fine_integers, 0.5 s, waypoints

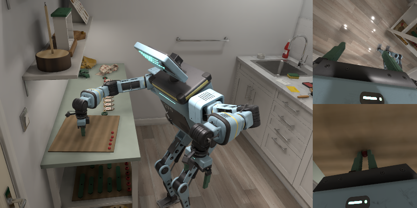R 639 -234 22, 0 -1 -100, -39 -92 1, 17. L 428 579 214, 0 0 -100, 0 -100 0, 110. Base. Camera 1034 1158 977, -50 -73 -47, -84 55 4
63901,-23358,2197,30645,-6289,-35,1651,42808,57879,21389,-31415,-22,-8,11000,0,0,0

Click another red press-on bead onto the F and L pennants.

62962,-24722,5442,30709,-6323,113,33,42812,57884,21390,-31416,-19,-27,11000,-5,-23,0
